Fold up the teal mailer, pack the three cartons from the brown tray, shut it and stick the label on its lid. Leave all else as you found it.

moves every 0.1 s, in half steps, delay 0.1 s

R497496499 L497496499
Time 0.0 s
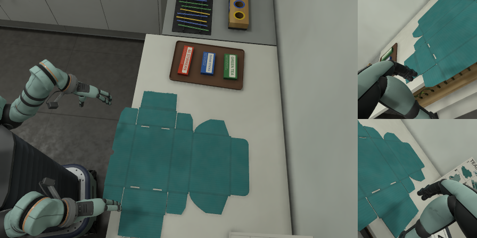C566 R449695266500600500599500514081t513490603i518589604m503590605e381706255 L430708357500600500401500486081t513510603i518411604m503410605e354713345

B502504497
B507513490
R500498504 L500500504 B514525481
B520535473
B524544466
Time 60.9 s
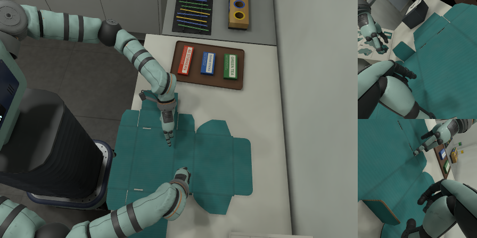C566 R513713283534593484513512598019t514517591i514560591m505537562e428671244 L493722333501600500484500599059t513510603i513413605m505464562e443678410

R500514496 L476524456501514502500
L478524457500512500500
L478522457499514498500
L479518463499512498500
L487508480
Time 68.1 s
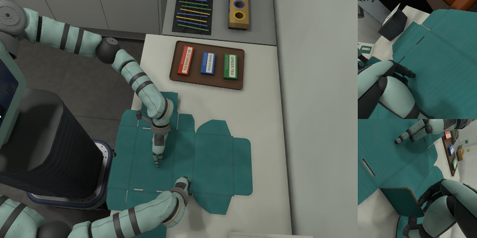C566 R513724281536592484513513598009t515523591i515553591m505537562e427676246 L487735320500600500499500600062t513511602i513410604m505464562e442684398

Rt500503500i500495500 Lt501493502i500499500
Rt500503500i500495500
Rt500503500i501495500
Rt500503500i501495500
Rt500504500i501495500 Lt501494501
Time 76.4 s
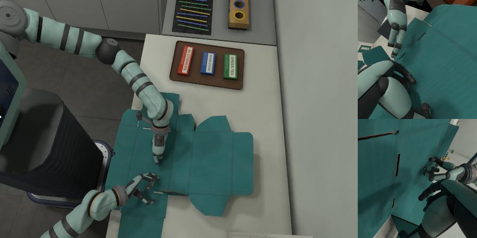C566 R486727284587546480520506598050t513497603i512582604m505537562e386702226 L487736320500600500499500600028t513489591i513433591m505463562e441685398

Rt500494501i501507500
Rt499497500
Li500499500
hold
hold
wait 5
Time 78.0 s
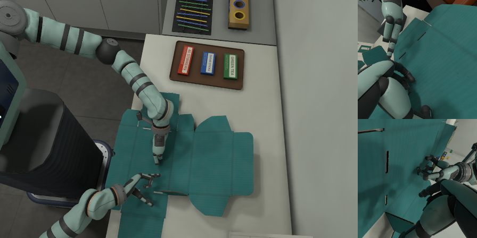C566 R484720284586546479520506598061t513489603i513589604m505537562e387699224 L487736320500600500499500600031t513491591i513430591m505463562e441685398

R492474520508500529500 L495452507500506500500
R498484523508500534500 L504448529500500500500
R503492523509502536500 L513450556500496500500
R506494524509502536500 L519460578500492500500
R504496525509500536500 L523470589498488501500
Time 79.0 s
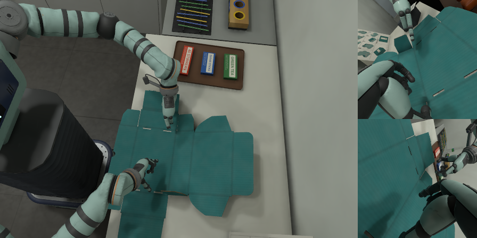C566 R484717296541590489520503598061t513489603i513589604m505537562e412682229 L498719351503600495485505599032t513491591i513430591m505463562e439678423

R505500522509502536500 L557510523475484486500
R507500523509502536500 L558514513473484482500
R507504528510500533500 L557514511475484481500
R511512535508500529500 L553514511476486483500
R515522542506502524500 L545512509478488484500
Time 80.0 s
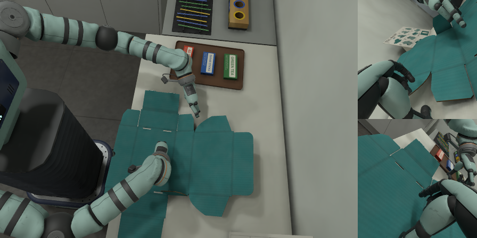C566 R490729317499600500521500598061t513489603i513589604m505537562e428682255 L521724357525591467471540587032t513491591i513430591m505463562e436688416

hold
R497496499
hold
hold
hold
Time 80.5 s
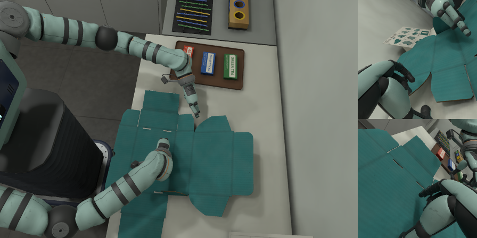C566 R491730319500600500521500598061t513489603i513589604m505537562e428683256 L521724357525591467471540587032t513491591i513430591m505463562e436688416

L495496498
hold
hold
R496498497 L497498499499500498500
R495502485 L494504496499508489500
R490508471 L489510497501516479500
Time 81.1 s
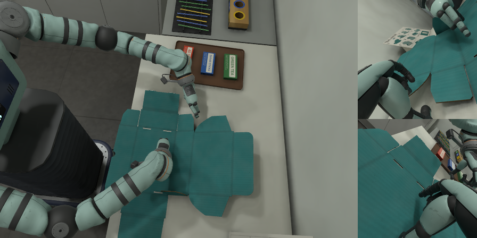C566 R491731318500600500521500598061t513489603i513589604m505537562e427683255 L520725357526590466473541587032t513491591i513430591m505463562e436689415

R490512471 L489512497501520475500
R493514477 L489514497501520475500
R494516488 L488516495499520476500
R495514496 L489518497500518478500
R497508499 L490522494502512486500
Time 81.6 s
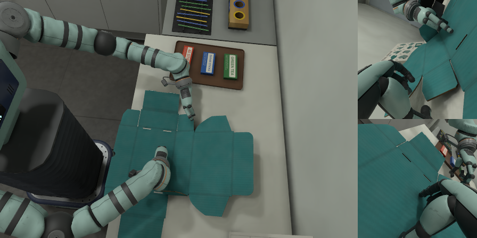C566 R489735312500600500521500598062t512489603i513589604m505537562e425685252 L518729356539583460500544590032t513491591i513430591m505463562e434693412

R497508499 L495524489501506493500
R497508499500498500500 L497514477
L496500471
L492490471504494503500e499502507
Rt501502501 L490480476508488503500
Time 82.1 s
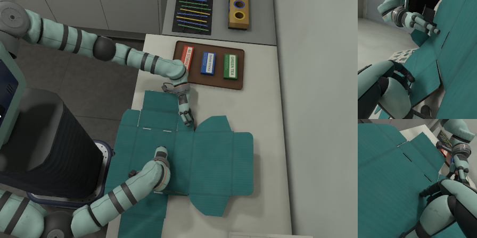C566 R489735313500600500520500598062t512488603i512590604m505537562e425685252 L517733350542581459505543590032t513491591i513430591m505463562e433695409

Ri501499501 L486470482512480505500
L484460481514472506500
L477458469512468505500
L476460456505468506500
Rt501503501 L479470446500468504500
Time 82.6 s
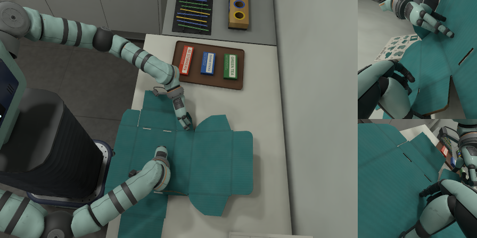C566 R489735313500600500520500598062t513488603i512589604m505537562e425686252 L513725345545587479481533593032t512492591i513430591m505463562e433691420

L483480441495472503500
L490488445482484500500t502499499
Ri501498501 L497498450470496498500
L501510454464502496500
Rt501503501 L502522461462504497500
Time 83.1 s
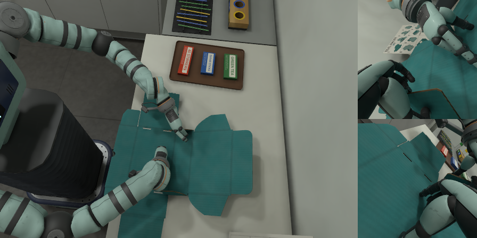C566 R489735313500600500520500598062t513489603i513590604m505537562e425685252 L510722330547584472467546582032t513491591i513430591m505463563e431696413

L505530470465502498500
L510534479471498501500
Ri501498501 L506522490484498499500e485528465
L498506496495500498500e493512486
hold
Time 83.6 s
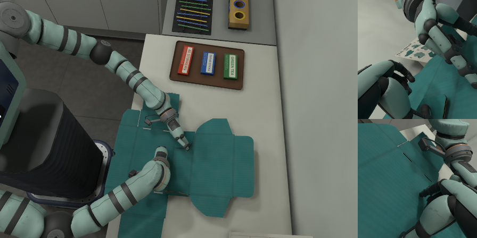C566 R489735312500600500520500598061t513489603i513589604m505537562e425685252 L512729323548574452468565569030t513490591i513430591m505463562e430699407

hold
Le493512490
Rt501504501 Lt501502500e483524480
Ri501497501 Le476532470
Lt500502500e472534463
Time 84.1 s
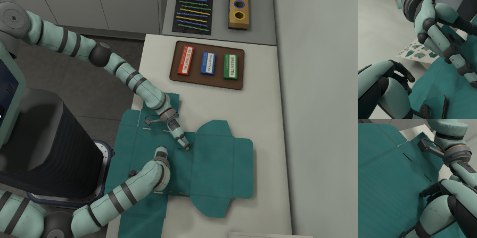C566 R489735312500600500520500598061t513489603i513589604m505537562e425685252 L512728323547574452468565569031t513490591i513430591m505463562e427703404

R497508499 Le471532456
Le478522462
hold
hold
hold
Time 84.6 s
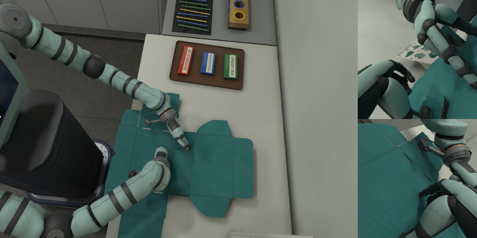C566 R489735312500600500520500598062t513489603i513590603m505537562e425685252 L512729323547574452468565569032t513491591i513430591m505463562e423708398

Rt501504500
Rt501505500i501496501
L498494501
L496474506503498505500
Rt501505501 L494450514505498511500
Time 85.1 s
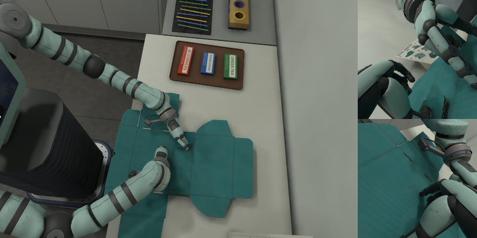C566 R489735312500600500520500598062t513489602i513590603m505537562e425685252 L512726324547575453466564569032t513492591i513430591m505463562e423707400

Ri501495501 L486436525509500513500t501500499
Ri501493502 L477436539512498514500t500499500e507486541
Ri500491502 L465444549517496516500e499492546
Rt500506501i500490503 L453456553518494518500
Ri500488503 L432476539517488520500
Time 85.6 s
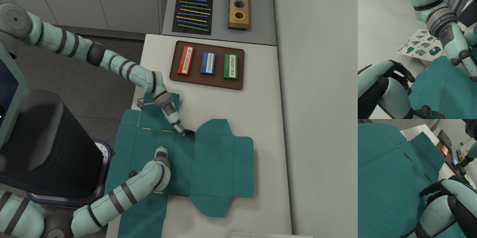C566 R489735312500600500520500598062t513489602i513590603m505537562e425685252 L503712335537586466456549575031t513491591i513430591m505463562e424704413

Ri501486504 L415494523517484525500
Ri501485504 L411504514515482526500
L409508511514482527500e472520507
L406510510514482527500e473518500
L405512503514484524500e478516496
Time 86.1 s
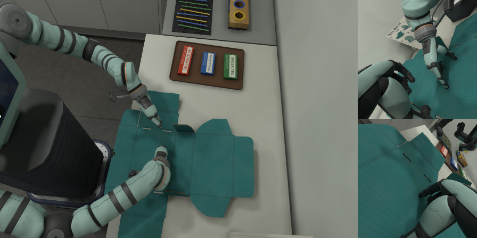C566 R489734313500600500520500598058t513491602i513586605m505537562e425685252 L478713341520597484434526570031t513491591i513430591m505463562e416709417

L410516485509486518500
Rt500504501 L415520465503490510500
L421522446496496502500
L431524434492500493500
L435530434489500488500
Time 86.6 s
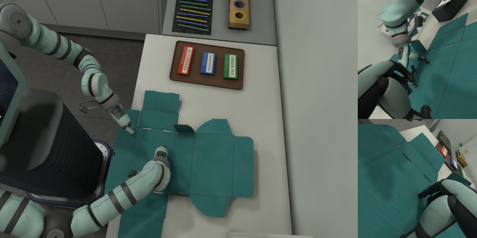C566 R489734313500600501520499598058t513491603i513586605m505537562e425685252 L456719331517597485427522565031t513491591i513430591m505463562e405718411

L441536445486500485500
L455544469485500483500
Rt500503500 L470546490484502481500
L484530499489502488500
hold
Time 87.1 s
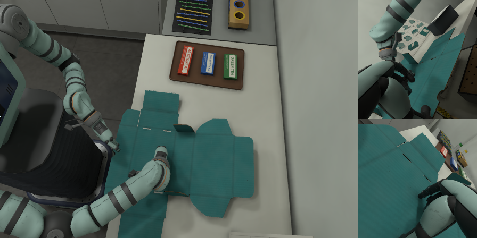C566 R489734313500600501520499598057t513492603i513585605m505537562e425685252 L445730323530591473432541561031t513491591i513430591m505463562e390723414

Rt500503501
hold
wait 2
Rt500503500 L502500499
hold
hold
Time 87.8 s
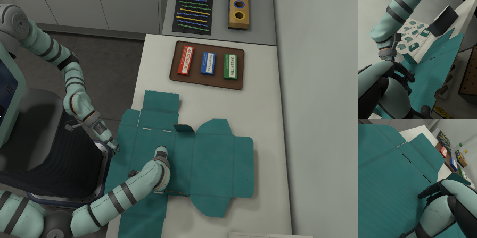C566 R489734313500600501520499598056t513492603i513585605m505537562e425685252 L446730323530591473432541561031t513491591i513430591m505463562e390722414

L500498500
hold
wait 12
L500512500
L502524499
L502528499
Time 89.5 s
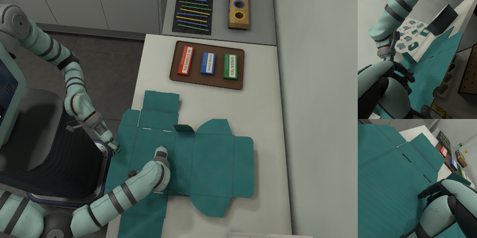C566 R489734313500600501520499598057t513492602i513585605m505537562e425685252 L446733323530591473432541561031t513491591i513430591m505463562e389723414

L504526498
L504524498
L506520499e507498505
L519510497e521494501
L529498496e528494497
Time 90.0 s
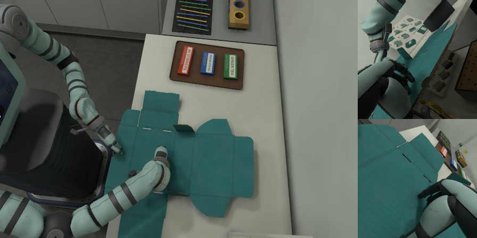C566 R489734313500600501520499598057t513492602i513585605m505537562e425685252 L449739322530591473432541561031t513491591i513430591m505463562e390722415

Rt500502500 L527490495
L522484495501500502500
L514474497505500506500
L511466499511500512500
L514464497517500520500
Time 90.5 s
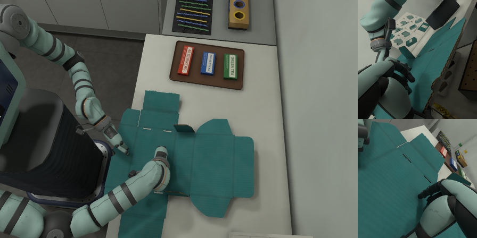C566 R489734313500600501520499598056t512492602i512584605m505537562e425686252 L453734322526594477430535562033t515492591i513430591m505463562e398721412

L519462493523502524500t497499499
L525460492521512514500t496498499
Rt502502501 L529460492513522504500
L529464492506528495500t495497499
Rt503502500 L528470493500532487500
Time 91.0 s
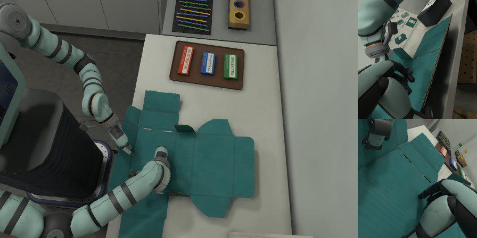C566 R489734313500600501520499598056t512491602i512584605m505537562e425685252 L459725320516598488437519575033t514492591i513430591m505463562e413714406

Ri503490502 L526476494498534483500t496497499
L526480494497534481500
L529486494497532481500
L530492494498532483500t497498499
L529498494501534484500
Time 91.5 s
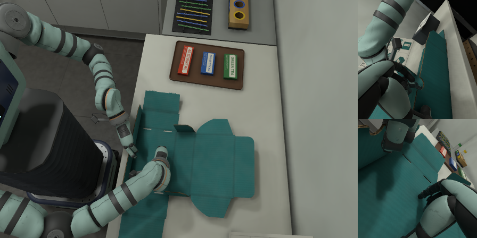C566 R489734313501600501520499598056t513492602i512584605m505537562e425686252 L467721318527594480467529590031t513491591i513430591m505463562e422707413

L529504494501534484500
Rt503502501 L530512494501530484500
Ri503490502 L531518495500526487500
L529520496500516491500t498500499
L524520499
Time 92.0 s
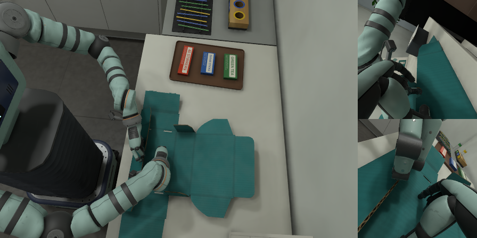C566 R490734313501600501520499598056t513492602i513584605m505537562e425686252 L475725316533590473494531595030t512489590i513430591m505463562e428699415

L515514499
Rt503501500 L511510499500502500500t497502500
Ri503491502
hold
Lt496502500
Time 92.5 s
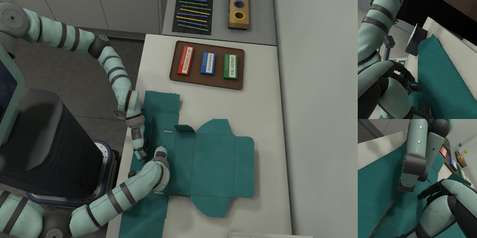C566 R489734313501600501520499598054t514493602i513583605m505537562e425686252 L476725316533591473494530595030t514489591i513430591m505463562e429699414

Lt496503500
hold
Lt495503500
hold
Lt495504500
hold
Lt494504499
hold
Lt494504499
hold
Lt494505499
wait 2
L504488507498492505500t494505499
L498464514498480510500
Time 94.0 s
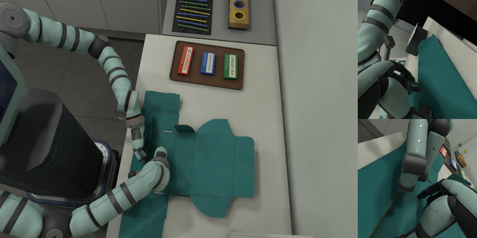C566 R489734313501600501520499598054t514493602i513583605m505537562e425686252 L476725316533591473492530595031t513490591i513430591m505463562e429699414

L495454521498474514500
L490454525499472516500t499501499
L492460529498470514500t501500499
Ri500491501 L492466533501470515500t504497500
L485472541505472518500t505497500
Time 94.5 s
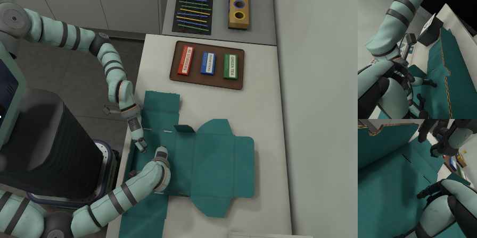C566 R489734313500600501520499598054t516493602i514583606m505537562e425686252 L474714323526595480463528589035t508494591i513430591m505463562e428699418

L477478552507476519500
L467492566511484517500
Ri500491502 L458504575514490518500
L452508578516494519500
L451508581516496519500e477474561
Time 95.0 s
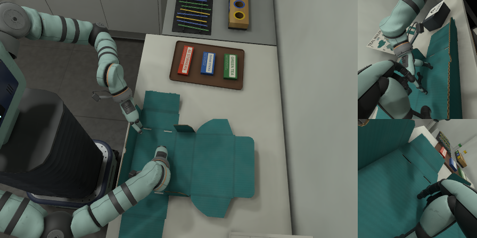C566 R489734313500600501520499598055t515493602i514583605m505537562e425686252 L465712341513599493445513582032t512491591i513430591m505463562e424694431

Rt502501500 L451510581517496520500e475472560
L452512578517496520500
L456516576516496519500
Ri500492501 L458524571514496518500
L469542549507496510500
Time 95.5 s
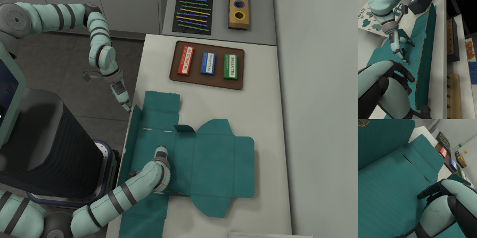C566 R489734313500600501520498598054t515493602i513583606m505537562e425686252 L452715364496600507441492580032t512491591i513430591m505463562e415686448

L484560526
L492564511500500500500
L496556502497500499500e463540494
L499532498
L499510498499500498500
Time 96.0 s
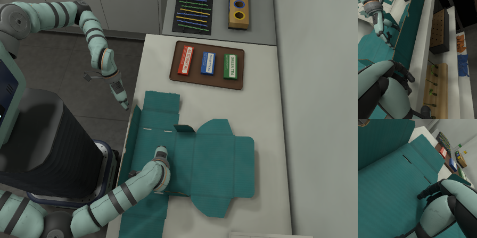C566 R489734313500600501520498598055t515493602i513583605m505537562e425686252 L448731369493599508440490579032t512491591i513430591m505463562e405693449

L499500498
Ri500491501
hold
hold
Ri500491502
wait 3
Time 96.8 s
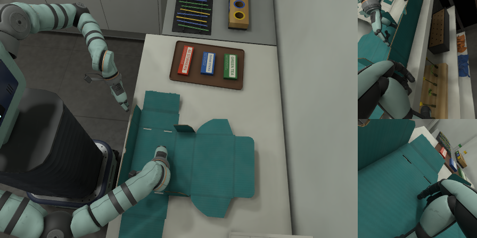C566 R489734313500600502520498598054t515493602i513582606m505537562e425686252 L448731369494600507440491579032t512491591i513430591m505463562e404694450

hold
hold
Ri500492501
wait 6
L510504497495488496500
L521510492490474489500
L522514491489468488500
L522514491489470488500
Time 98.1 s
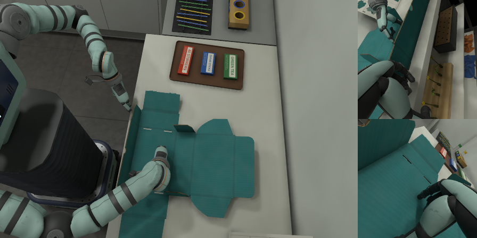C566 R489734313500600502520498598055t515493602i513582605m505537562e425686252 L452733368498600502430497571032t513491591i513430591m505463562e400699447

L531510491492474488500
L543506492493480490500
L554502491495488491500
L560496485499496489500
L556490474500498487500
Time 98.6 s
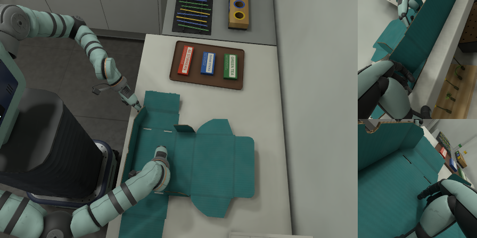C566 R489734313501600501520498598054t515493602i513582605m505537562e425686252 L463735366508600496418509557032t513491591i513431591m505463562e402704441

L545486461500498487500i499500500
L523476452499492485500
L501466445500486482500
L483464444499484485500
L474468448498482487500
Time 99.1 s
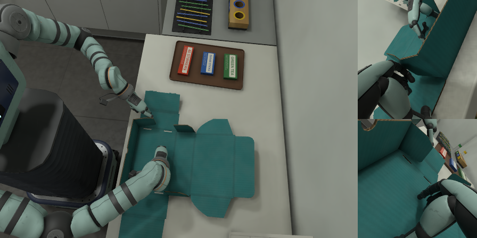C566 R489734313500600502520498598055t515493602i513582605m505537562e425686252 L471730354522598496416521550032t513491591i513431591m505463562e405712427

L474478457496476493500
L480488465492470497500
L485494471491468500500
L488496477492470502500
L493498486496480500500
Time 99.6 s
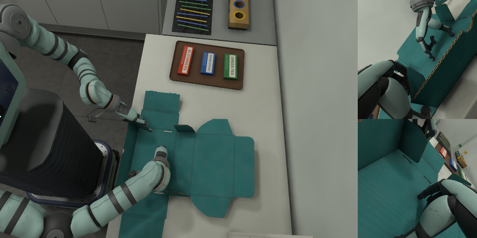C566 R489734313500600501520498598054t515493602i513583605m505537562e425686252 L466725344526596497407526526032t513491591i513431591m505463562e399721408

hold
hold
hold
hold
hold
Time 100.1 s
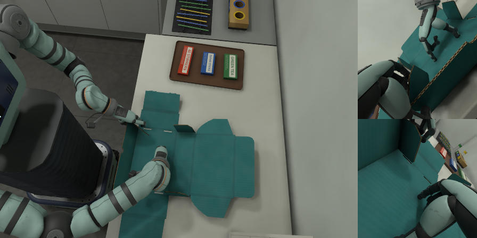C566 R489734313500600501520498598054t515493602i513583605m505537562e425686252 L465725343527596497406527520032t513491591i513431591m505463562e398722407

L501498497502500504500t500497500i500502500
L502498495502500508500t501495499i501505500
L503498492500500509500
L503498492500500509500t501495500i501505500
L504498494502500508500t500501500i500505500e513494491
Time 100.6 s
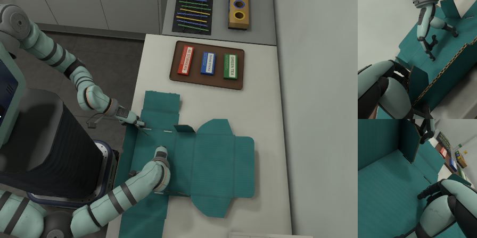C566 R489734313500600501520499598054t515493602i513583605m505537562e425686252 L465725342521598497404521520026t513487590i514435591m505463562e399722403

L503498492502500508500i500505500e520492494
L503498492502500508500i500505500e520492494
L504498494500500509500i501505500e519494493
L504498494500500509500i501505500e517494494
L504498494502500508500i500505500e520492494
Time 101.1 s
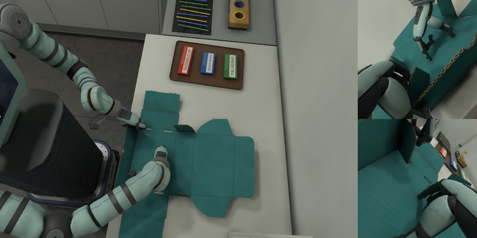C566 R489734313500600501520498598054t515493602i513583605m505537562e425686252 L466725340513599498403513520024t513489590i514442591m505463562e404720401

L504498494502500508500i500505500e520492494
L504498494502500508500i500501500e519492493
L503498492501500511500t501495499i501503498m500500499e517490494
L503498492500500509500t501490498i501507496m500500497
L504498494502500508500t501487498i502510495e519492497
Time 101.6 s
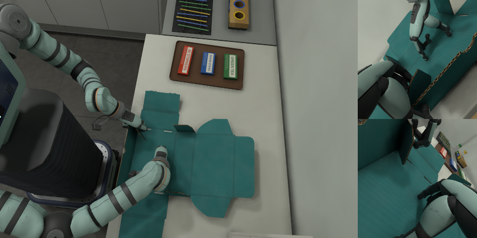C566 R489734313500600501520499598054t515493602i513583605m505537562e425685252 L467725338505600499402505520020t513487590i515447591m505463562e408718399

L502498495502500508500t501491498m500500497e522490500
Ri501491502 Lt501491499i501507499m500500497
Lt501495499i500503501
Lt501494499i500503501m500500497
Lt502494498i501504499
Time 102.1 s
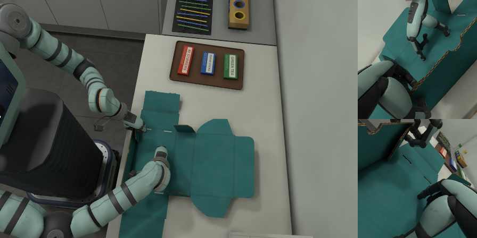C566 R489734313500600501520498598054t515493602i513582606m505537562e425686252 L467726338500600500402500520004t513476589i516457588m505463558e411716399

Lt502494497i501504498
Ri501492501 Lt501493496i501505497m500500498
Lm500500498
Lt501494496m500500498
Li500507496m500500498
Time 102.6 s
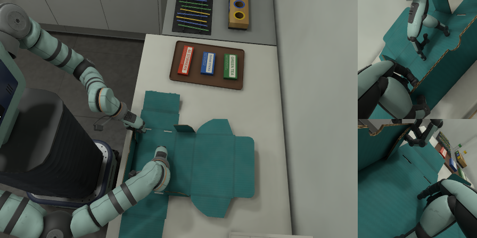C566 R489734313501600501520498598054t515493602i513583605m505537562e425686252 L467725338500600500402500520003t514474590i517456590m505462555e411716399

Lm500500498
hold
hold
Lt500497499i499505497
Lt500499500i500501500
Lt500501500i500499500m500500501
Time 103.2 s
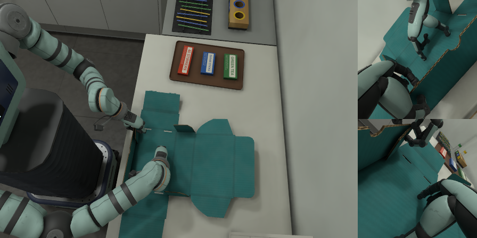C566 R489734313501600501520498598054t515493602i513583605m505537562e425686252 L467725338501600500402501520003t514474591i517456590m505462553e411716399

Lt501502500i501498500
Ri500491501 Lt500503500i500497500
Lt500503500i500497500
Ri500491502 Lt499507500i500488501m500501503
Ri500491502 Lt499513500i498484501m500501504
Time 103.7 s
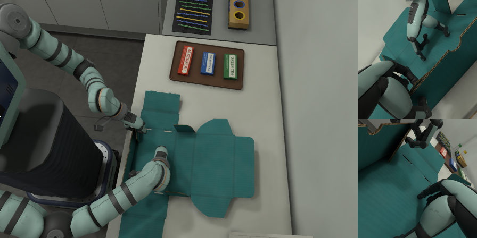C566 R489734313500600501520499598054t515493602i513583605m505537562e425686252 L467725338501600500402501520010t514479591i518450590m505462553e411716399

Lt498519501i497481501m500501508
Lt499511502i497486501
Lt500505501i497492500m500500505
Lt500498499m500500506
Lt500497499m500500506
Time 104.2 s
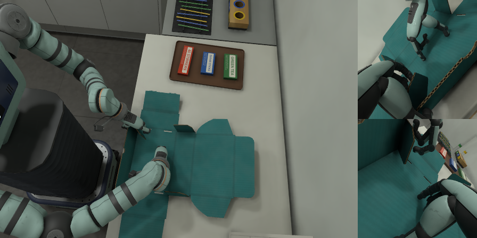C566 R489734313500600501520498598054t515493602i513583606m505537562e425686252 L467726338500600500402500520034t513494592i514431591m505463563e411716399

Lt500497499
hold
Lt499498499m500500502
L500494500
L500486500m500500501e511494499
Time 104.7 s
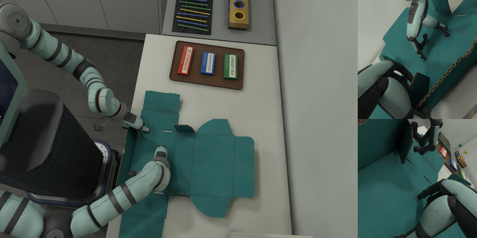C566 R489734313500600501520498598054t515493602i513583606m505537562e425686252 L467725338501600500402500520032t512491591i513430591m505463567e411716399

L503470501t500499499m500501499e523486502
L503448501e525486487
L503442505498508501500m500501496e514492479
L508454516495520498500m500500496
L514470527493530495500
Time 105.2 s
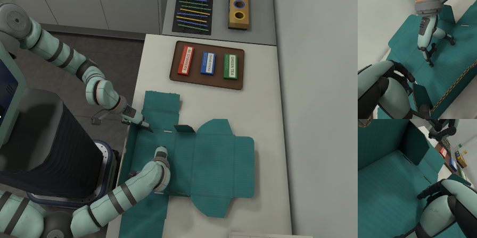C566 R489734313500600501520499598054t515493602i513583605m505537562e425686252 L468714339501600498404502527030t512490591i513430591m505464564e415714399

L516484532492534493500t501501500
L516494532490534494500m500500499
L516500532490534494500t500501500
L516500532490534494500
L518500531490534494500
